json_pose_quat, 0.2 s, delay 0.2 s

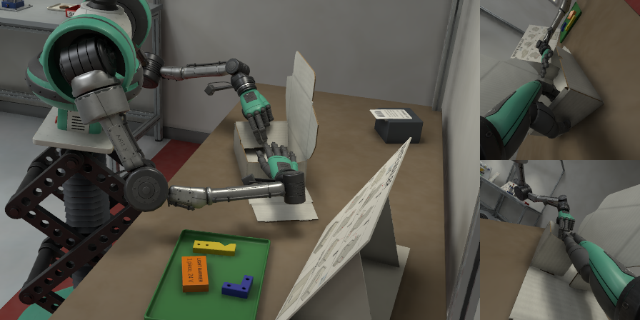R 462 -97 11, -13 58 -81, 4 82 58, 28, tips 49 106 74, 27 143 97, 5 153 102, -18 145 98, -39 122 86. L 456 120 43, 37 -17 -91, -8 97 -21, 38, tips 16 -19 124, 23 -74 125, 7 -70 125, -11 -43 55, -22 -41 54. Base. Camera 294 -1463 748, 6 90 -44, 100 -5 4
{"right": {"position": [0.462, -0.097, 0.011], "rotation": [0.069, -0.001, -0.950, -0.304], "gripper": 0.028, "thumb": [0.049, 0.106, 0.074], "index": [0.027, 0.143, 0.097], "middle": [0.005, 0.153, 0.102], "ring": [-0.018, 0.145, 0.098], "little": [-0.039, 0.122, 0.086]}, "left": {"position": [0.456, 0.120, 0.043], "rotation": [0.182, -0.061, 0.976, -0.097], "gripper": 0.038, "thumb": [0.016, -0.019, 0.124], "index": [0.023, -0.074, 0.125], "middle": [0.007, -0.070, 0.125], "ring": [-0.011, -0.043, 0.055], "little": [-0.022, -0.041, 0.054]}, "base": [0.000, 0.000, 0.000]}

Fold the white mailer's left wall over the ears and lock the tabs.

{"right": {"position": [0.460, -0.096, -0.002], "rotation": [0.077, -0.002, -0.950, -0.303], "gripper": 0.029, "thumb": [0.050, 0.105, 0.076], "index": [0.027, 0.144, 0.096], "ring": [-0.017, 0.144, 0.098], "little": [-0.040, 0.122, 0.087]}, "left": {"position": [0.452, 0.118, 0.024], "rotation": [0.171, -0.062, 0.978, -0.103], "gripper": 0.023, "thumb": [0.015, -0.027, 0.123], "index": [0.023, -0.075, 0.125], "middle": [0.006, -0.070, 0.124], "ring": [-0.010, -0.043, 0.057], "little": [-0.022, -0.042, 0.052]}}
